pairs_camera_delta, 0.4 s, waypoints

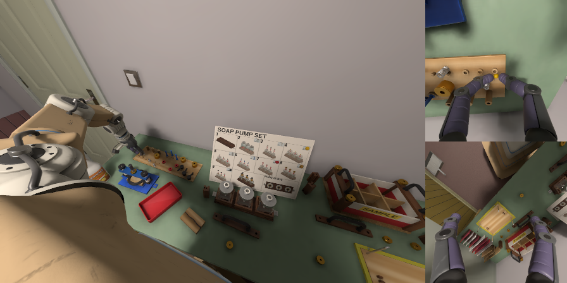R 409 244 127, 0 74 67, -38 -62 69, 126, tips 0 -74 146, 0 74 147. L -426 68 819, 7 61 79, -92 -26 29, 9, tips 0 13 145, 0 -12 146. Base. Head 38 42. Camera 623, 0 -74 -67

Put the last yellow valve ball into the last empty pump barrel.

R: position x=+0 y=+0 z=+0 thumb thumb_x=+0 thumb_y=+0 thumb_z=+0 index index_x=+0 index_y=+0 index_z=+0 | L: position x=+0 y=+1 z=+0 rotation rx=-0.5 ry=+0.0 rz=+0.3 grip=+11 thumb thumb_x=+0 thumb_y=+6 thumb_z=+1 index index_x=+0 index_y=-5 index_z=+1 | base forward=+0 left=+0 turn_left=+0.0
